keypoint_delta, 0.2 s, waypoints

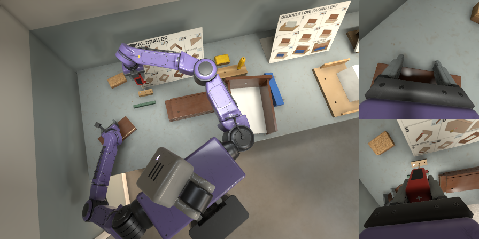R -230 946 468, 0 100 0, 98 0 21, 46. L -443 1166 248, -42 77 48, 75 0 67, 78. Base. Camera 2008, -1 97 24, 100 1 0

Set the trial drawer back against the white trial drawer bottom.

R500499499510499503491499499 L547494461466512475506512441 B501500500
